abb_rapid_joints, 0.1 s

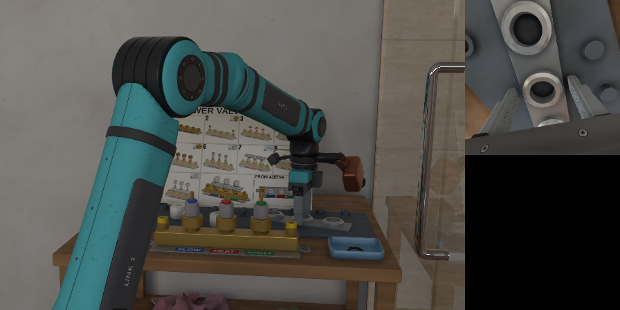R joints 40 19 89 0 71 79, 659 -495 26, 0 0 -100, 88 -48 0, 68. Camera -603 -155 421, 97 -13 -19, -13 -99 1
MoveAbsJ [39.6,19.3,89.3,-0.1,71.3,78.8], vmax, fine, tool0;
g_MoveTo 68.5;

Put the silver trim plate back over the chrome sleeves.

MoveAbsJ [39.6,19.4,89.8,-0.1,70.6,78.8], vmax, fine, tool0;
